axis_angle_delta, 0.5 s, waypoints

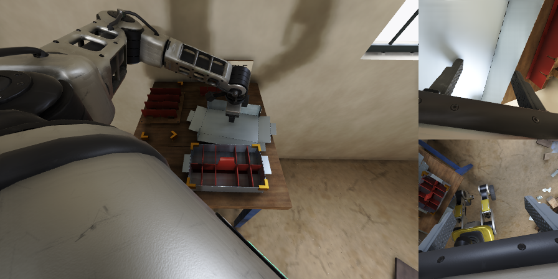R 336 -208 459, 0 0 -100, 0 -100 0, 110. L 503 290 32, 38 22 -90, 78 46 43, 77. Base. Head 42 54. Camera 92 49 464, 44 40 -81, 67 -74 0

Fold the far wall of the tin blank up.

right position: 0.2 0.1 0.0; rotation: -0.42 0.91 -0.04 0.1
left position: -0.9 -0.4 -1.3; rotation: 0.50 -0.87 0.00 4.6; gripper: 6.5
base: 0.0 0.0 0.0
